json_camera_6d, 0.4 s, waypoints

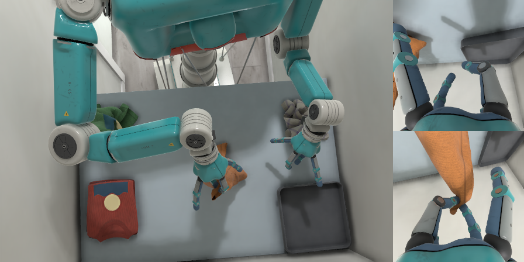R 56 145 819, 27 69 67, 61 42 -67, 1, tips 0 -6 121, 76 0 122, 0 8 122, -75 0 122. L 300 101 981, -18 70 69, 79 -32 53, 22, tips 0 17 123, 96 0 109, 0 -18 123, -96 0 109. Base. Camera 1932, 0 -13 -99
{"right": {"position": [0.056, 0.145, 0.819], "rotation": [0.749, -0.586, 0.309, 0.607, 0.419, -0.675], "gripper": 0.001, "thumb": [0.000, -0.006, 0.121], "index": [0.076, 0.000, 0.122], "middle": [0.000, 0.008, 0.122], "ring": [-0.075, 0.000, 0.122]}, "left": {"position": [0.300, 0.101, 0.981], "rotation": [-0.589, -0.638, 0.496, 0.787, -0.315, 0.530], "gripper": 0.022, "thumb": [0.000, 0.017, 0.123], "index": [0.096, 0.000, 0.109], "middle": [0.000, -0.018, 0.123], "ring": [-0.096, 0.000, 0.109]}, "base": [0.000, 0.000, 0.000]}

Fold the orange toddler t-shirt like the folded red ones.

{"right": {"position": [0.038, 0.152, 0.788], "rotation": [0.873, -0.451, 0.185, 0.398, 0.439, -0.806], "gripper": 0.000, "thumb": [0.000, 0.023, 0.094], "index": [0.076, 0.000, 0.121], "middle": [0.000, -0.031, 0.079], "ring": [-0.075, 0.000, 0.122]}, "left": {"position": [0.300, 0.101, 0.980], "rotation": [-0.589, -0.638, 0.496, 0.787, -0.316, 0.530], "gripper": 0.022, "thumb": [0.000, 0.018, 0.123], "index": [0.095, 0.000, 0.109], "middle": [0.000, -0.017, 0.123], "ring": [-0.096, 0.000, 0.109]}, "base": [-0.001, 0.000, 0.000]}
